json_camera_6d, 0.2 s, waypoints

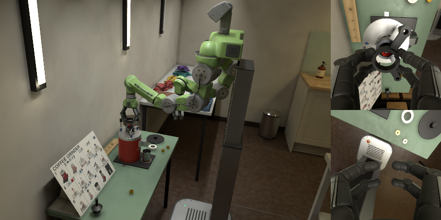R 80 58 1868, -7 92 39, -17 -40 90, 20, tips 19 -18 131, 18 18 130, -18 18 130, -18 -18 130. L -231 62 1812, -7 93 35, 97 15 -20, 40, tips 18 28 146, 18 -28 146, -18 -27 146, -18 27 146. Base. Camera 1811, 7 -92 -40
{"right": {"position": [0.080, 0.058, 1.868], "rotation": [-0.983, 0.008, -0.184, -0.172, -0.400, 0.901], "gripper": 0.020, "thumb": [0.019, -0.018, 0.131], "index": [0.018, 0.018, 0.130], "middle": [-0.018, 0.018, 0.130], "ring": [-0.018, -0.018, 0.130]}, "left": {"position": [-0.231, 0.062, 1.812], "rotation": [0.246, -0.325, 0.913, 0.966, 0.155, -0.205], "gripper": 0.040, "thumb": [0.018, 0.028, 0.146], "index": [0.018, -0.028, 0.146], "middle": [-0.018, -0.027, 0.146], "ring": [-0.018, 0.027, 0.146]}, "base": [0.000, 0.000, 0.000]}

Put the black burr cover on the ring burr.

{"right": {"position": [0.079, 0.058, 1.868], "rotation": [-0.983, 0.003, -0.186, -0.172, -0.401, 0.900], "gripper": 0.020, "thumb": [0.019, -0.018, 0.131], "index": [0.018, 0.018, 0.130], "middle": [-0.018, 0.018, 0.130], "ring": [-0.018, -0.018, 0.130]}, "left": {"position": [-0.230, 0.068, 1.813], "rotation": [0.252, -0.322, 0.913, 0.965, 0.154, -0.212], "gripper": 0.025, "thumb": [0.018, 0.026, 0.146], "index": [0.018, -0.023, 0.145], "middle": [-0.018, -0.023, 0.145], "ring": [-0.018, 0.024, 0.146]}, "base": [0.000, 0.000, 0.000]}
